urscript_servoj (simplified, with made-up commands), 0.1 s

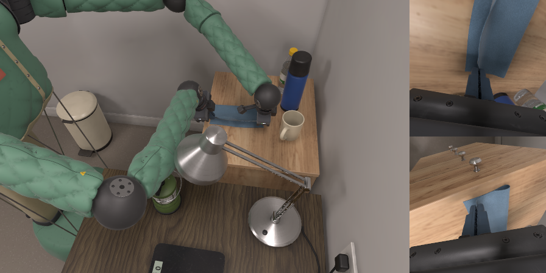R joints 77 12 -104 97 55 -57 97, 718 224 794, 30 31 -90, -4 95 32, 2. L joints 80 29 -102 74 73 -86 51, 917 230 795, -1 32 -95, -4 95 32, 2. Torso joints 702. Camera 863 -567 1736, -13 58 -80, 99 16 -5
right: servoj([1.3522, 0.2125, -1.8164, 1.6873, 0.9561, -0.9943, 1.6922])
right: rq_move(250)
left: servoj([1.4017, 0.5111, -1.7768, 1.2851, 1.2784, -1.4987, 0.8913])
left: rq_move(251)
set_torso([0.702])

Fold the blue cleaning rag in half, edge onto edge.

right: servoj([1.3379, 0.2224, -1.8184, 1.6861, 0.9428, -0.9717, 1.6929])
right: rq_move(216)
left: servoj([1.3936, 0.4972, -1.7827, 1.2692, 1.2688, -1.5022, 0.8934])
left: rq_move(216)
